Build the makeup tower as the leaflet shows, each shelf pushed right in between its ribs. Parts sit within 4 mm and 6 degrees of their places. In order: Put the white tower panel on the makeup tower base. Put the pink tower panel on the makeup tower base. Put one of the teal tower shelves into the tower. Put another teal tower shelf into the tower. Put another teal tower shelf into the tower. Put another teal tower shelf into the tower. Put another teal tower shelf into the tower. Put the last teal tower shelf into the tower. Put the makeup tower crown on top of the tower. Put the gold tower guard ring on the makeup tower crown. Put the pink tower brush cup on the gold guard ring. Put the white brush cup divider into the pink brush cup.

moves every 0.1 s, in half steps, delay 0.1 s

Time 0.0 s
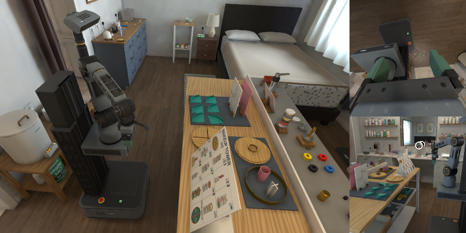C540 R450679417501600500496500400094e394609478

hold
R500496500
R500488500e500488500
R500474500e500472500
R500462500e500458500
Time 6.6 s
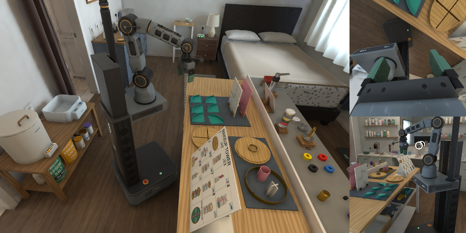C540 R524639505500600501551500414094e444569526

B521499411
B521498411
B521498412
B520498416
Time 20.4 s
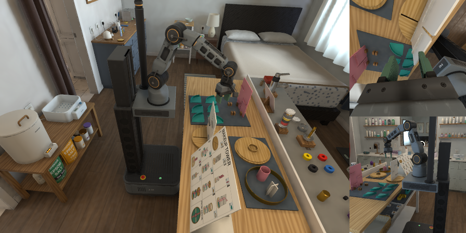C540 R580656477499600500417499444048e509574507

R556498554500432500500
R554500552500434500500
R554500552500434500500
R556498554500432500500
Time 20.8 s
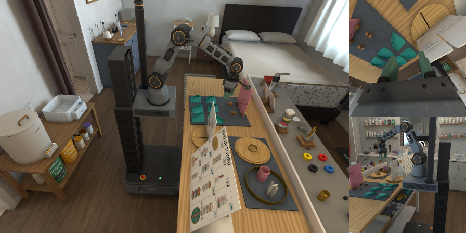C540 R589656487499600498448498415048e514576509

R556498554500432500500
R554500552500432500500
R554500552498432499500
R556498554498434499500
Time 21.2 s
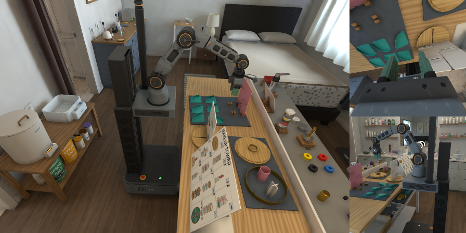C540 R601655499500600497494497400048e521580512

R556498554500434500500
R557500552500432500500
R554500552500432500500
R554500552499432497500
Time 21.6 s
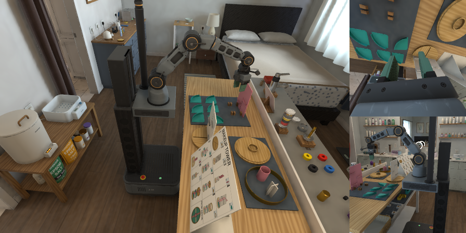C540 R612655510501600497542497409048e529586515

R556500554499432497500
R556502554500434500500
R555504555500434500500
R556504554501432498500
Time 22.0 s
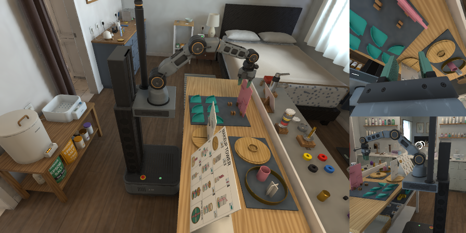C540 R625655523503600498583496444048e540596521

R554506552501434498500
R551510546501442498500
R544516539498452499500
R529524524499468497500
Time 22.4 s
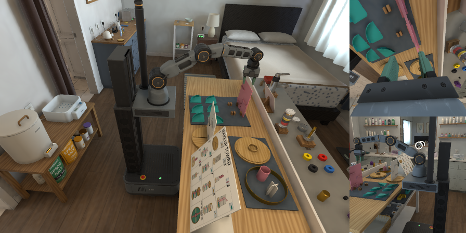C540 R635657533505600500599495485048e550612525

R516532513501482498500
R507522504
R503512502
hold
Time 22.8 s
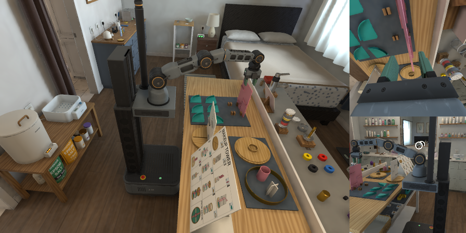C540 R638662536505600501600495497048e552616526

hold
hold
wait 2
R497510501
R495522504
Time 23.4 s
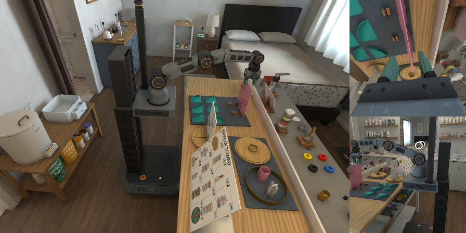C540 R638662536506600501600494497048e551616526

R498536503499500502500
R501546503
R502552501501498503500
R500548500
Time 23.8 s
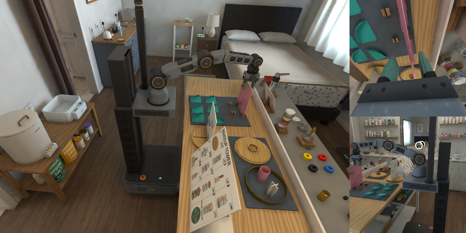C540 R638670537505600501600495497048e552617526

R501536498499500502500
R500522500
R502510501
R500502500
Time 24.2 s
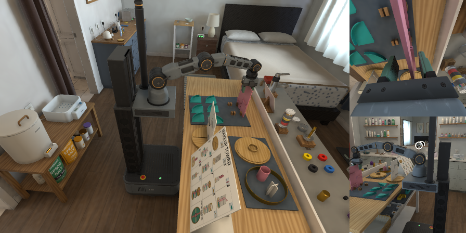C540 R638677537503600500600497497048e553619526

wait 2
R500500500500500500460
R500500500500500500460
R500500500500500500460
hold
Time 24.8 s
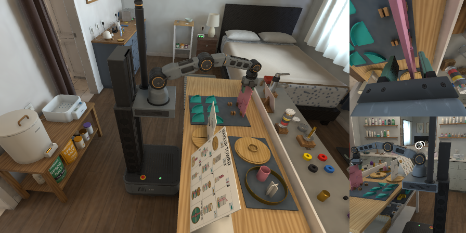C540 R638677537504600500600496497045e553619526

R500500500500500500460
R500500500500500500464
hold
hold
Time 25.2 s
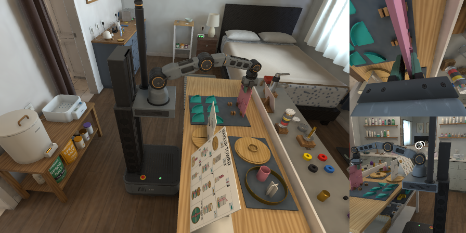C540 R638677537504600500600496497009e553619526

hold
hold
R498490499
R498472499
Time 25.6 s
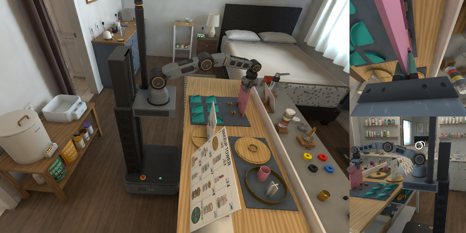C540 R638677537504600500600496497005e553619526

R497450498500502500500
R492434494502504501500
R479426481502512501500
R462422460502524501500
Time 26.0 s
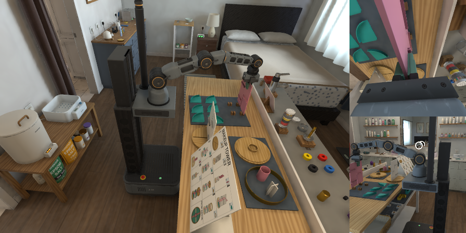C540 R637667536503600500600497496005e552617526

R445424445500532500500
R440428439500536500500
R440432439500538500500
R438432438502538501500
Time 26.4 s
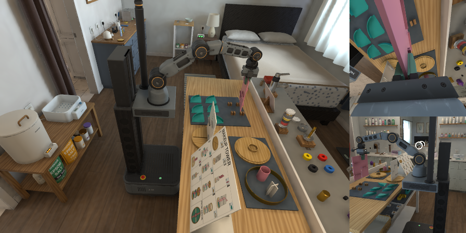C540 R625650523503600500595497469005e539595520

R438434438502538501500
R438436438502540501500
R440438439499540502500
R439438436499538502500
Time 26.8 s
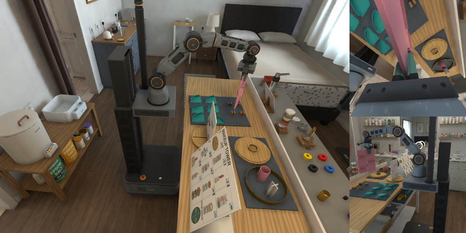C540 R614639511502600500585498447005e530586516

R441440437502538501500
R441438437502538501500
R441438437500538500500
R438438438500538500500
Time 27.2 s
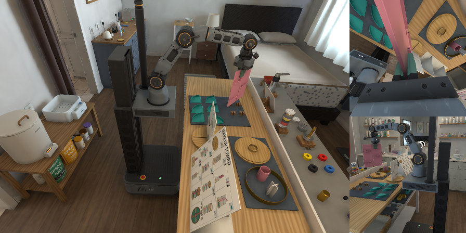C540 R600625496501600499564499424005e516577512

R437440439500538500500
R435444438500538500500
R432454440500538500500
R427464440503538499500
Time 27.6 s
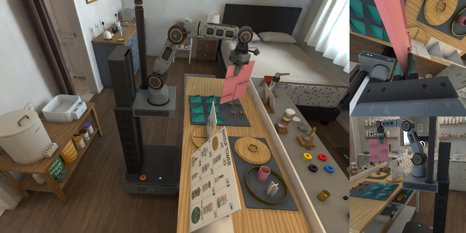C540 R587614484501600499541499409005e506573510

R423472442503538499500
R419478444500538500500
R418484446500538500500
R415488447500538500500
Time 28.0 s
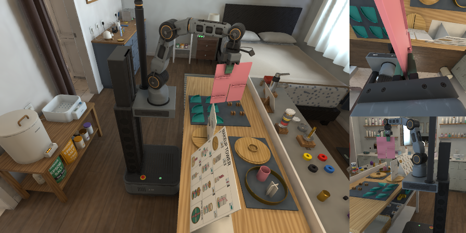C540 R570610472501600500514500401005e495570510

R423496449500536500500
R437506458500530500500
R457518471500520500500
R478530486
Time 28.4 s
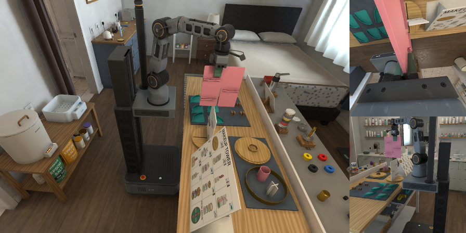C540 R557611463501600500493500400005e489568512

R493528496500502500500
R500516500
R500504500
R500500500
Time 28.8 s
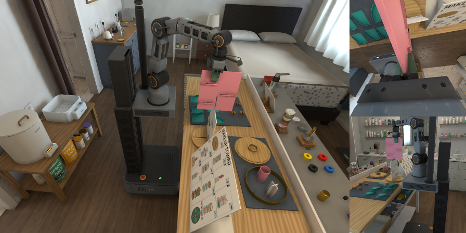C540 R556615462500600500492500400005e488568512

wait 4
R501500503
R501504506
R502510504
R504520501
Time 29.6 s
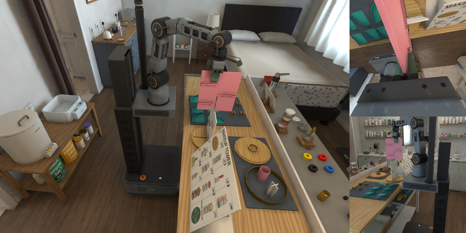C540 R556616462500600500492500400005e488568512

R504540501
R504558501
R499578502
R497592501
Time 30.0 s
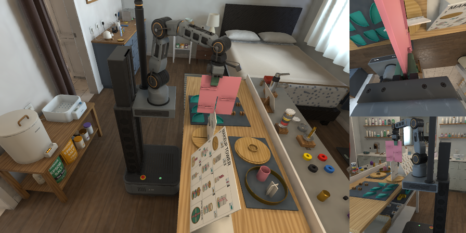C540 R557624463501600500492500400005e488568512

R497594501
R499588502
R499574502
R499564502
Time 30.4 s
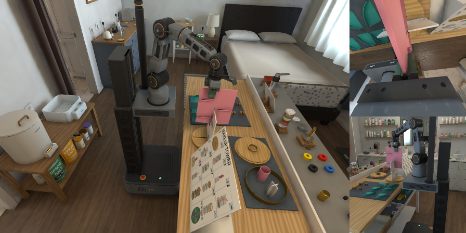C540 R557643463500600500491500400005e491569510

R497572501
R496588502
R496588502
R498578503
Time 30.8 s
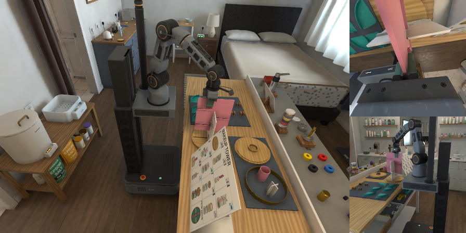C540 R556662462501600500491500400005e497571505

R499554502
R499534502
R499522502
R499520502
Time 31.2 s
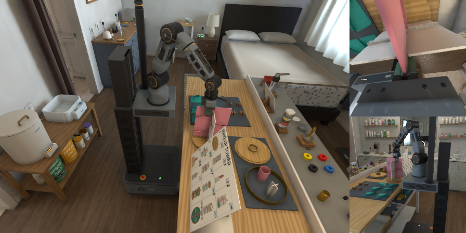C540 R556672463501600500491500400005e501572503

R502516501
R502514501
R502514501
R499512502
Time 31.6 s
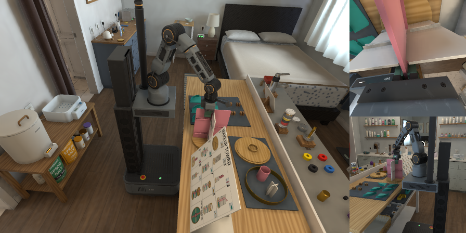C540 R556676462500600500491500400005e503573501

R499508502
hold
hold
R499504502501500498521
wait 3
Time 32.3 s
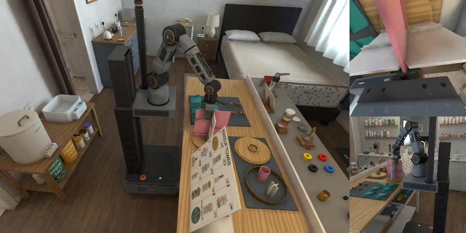C540 R556677462500600500491500400005e503574501

hold
hold
hold
hold
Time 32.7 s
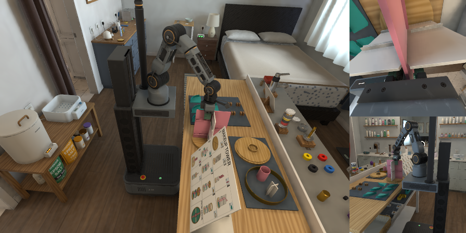C540 R556678463501600500491500400026e503574501

R500490500
R500472500
R500452500
R500440500
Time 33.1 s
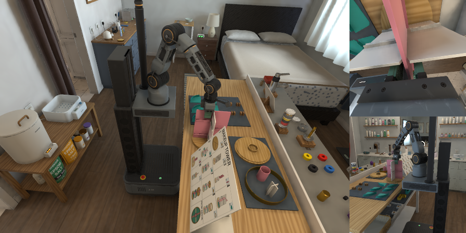C540 R556673463501600500491500400026e501572503

R502436501
R503436507502498501500
R507446526500494500500
R511466555500490500500
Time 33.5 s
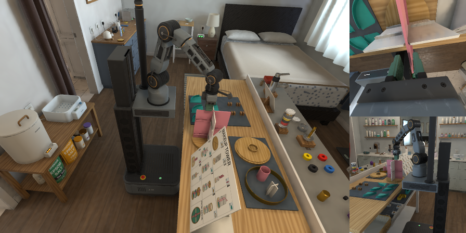C540 R557660465501600500493501400026e495570507

R517488583500486500500
R521502598500482500500
R524510605500480500500
R525516608502480501500
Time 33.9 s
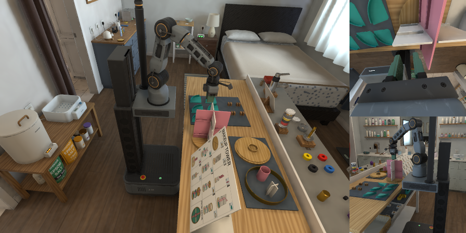C540 R560659484501600500505500400026e492569513

R524524605502480501500
R525532603500478500500
R524540602501478498500
R525544600501480498500
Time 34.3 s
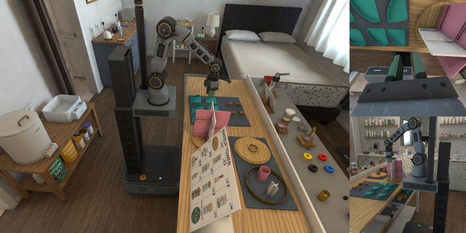C540 R565665506501600500520500402026e494569516

R524550598503480499500
R524554595502480501500
R524556595500480500500
R524554595501480498500
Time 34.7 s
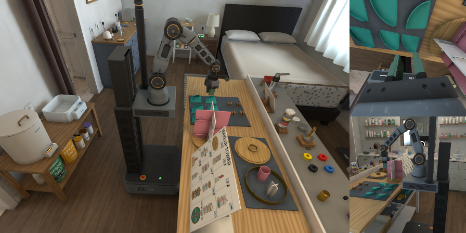C540 R570675526500600500534500406026e504572520

R524554595501478498500
R524552595503478499500
R524554598503480499500
R524554598501480498500
